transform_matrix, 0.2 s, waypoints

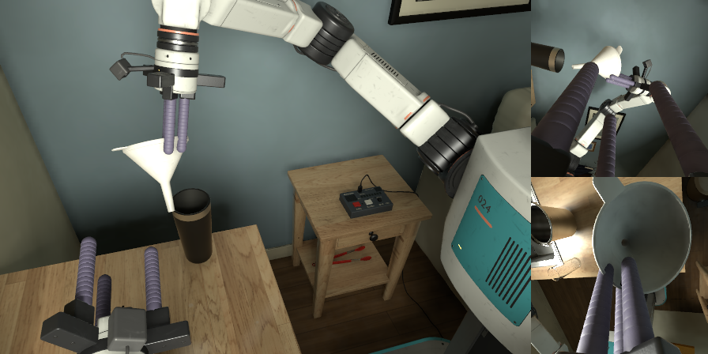R 647 -247 347, 22 30 -93, 55 -83 -14, 14. L 737 -19 342, -1 -100 3, 49 2 87, 70. Camera 640 335 740, -20 -75 -64, -97 26 0
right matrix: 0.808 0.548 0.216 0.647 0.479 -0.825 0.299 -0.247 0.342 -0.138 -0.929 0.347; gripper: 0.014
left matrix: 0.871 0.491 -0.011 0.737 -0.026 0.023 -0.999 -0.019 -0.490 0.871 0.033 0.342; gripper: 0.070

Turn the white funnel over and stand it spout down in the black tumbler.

right matrix: 0.797 0.563 0.220 0.635 0.543 -0.826 0.150 -0.250 0.266 0.000 -0.964 0.341; gripper: 0.000
left matrix: 0.871 0.491 -0.011 0.737 -0.026 0.023 -0.999 -0.020 -0.491 0.871 0.033 0.342
